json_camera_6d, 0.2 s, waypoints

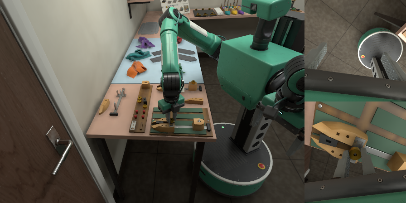R 91 83 848, 7 77 63, 89 -33 30, 22. L 354 101 526, 7 77 63, -37 -56 74, 110. Base. Camera 1492, -7 -78 -63
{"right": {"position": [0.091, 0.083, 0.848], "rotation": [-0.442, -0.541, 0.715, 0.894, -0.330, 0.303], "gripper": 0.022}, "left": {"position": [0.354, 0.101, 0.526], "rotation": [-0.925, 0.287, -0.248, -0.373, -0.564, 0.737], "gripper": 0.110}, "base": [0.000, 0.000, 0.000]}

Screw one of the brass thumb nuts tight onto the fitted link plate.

{"right": {"position": [0.091, 0.084, 0.850], "rotation": [-0.442, -0.542, 0.715, 0.894, -0.331, 0.302], "gripper": 0.037}, "left": {"position": [0.354, 0.101, 0.526], "rotation": [-0.925, 0.286, -0.249, -0.373, -0.563, 0.738], "gripper": 0.110}, "base": [0.000, 0.000, 0.000]}
